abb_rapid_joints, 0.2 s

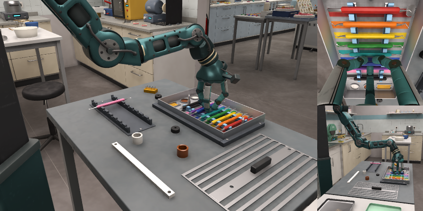R joints 50 27 71 -16 -61 -155, 392 -410 33, 0 0 -100, -32 95 0, 14, tips 0 -15 152, 13 7 152, -14 8 153. Torso joints 819. Base. Camera -418 -412 402, 89 19 -42, 20 -98 -2
MoveAbsJ [50.0,26.7,71.0,-15.5,-60.6,-155.4], vmax, fine, tool0;
g_MoveTo 13.9;
Set_thumb [0.0,-15.2,151.7];
Set_index [12.7,7.3,152.0];
Set_middle [-13.8,7.9,152.7];
Set_torso [818.6];
Set_base [0.0,0.0,0.0];

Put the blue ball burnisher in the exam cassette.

MoveAbsJ [50.0,26.7,70.1,-15.7,-59.7,-155.1], vmax, fine, tool0;
g_MoveTo 0.0;
Set_thumb [0.0,-14.1,151.8];
Set_index [10.8,6.0,151.8];
Set_middle [-9.0,5.1,150.4];
Set_base [0.1,0.0,0.0];
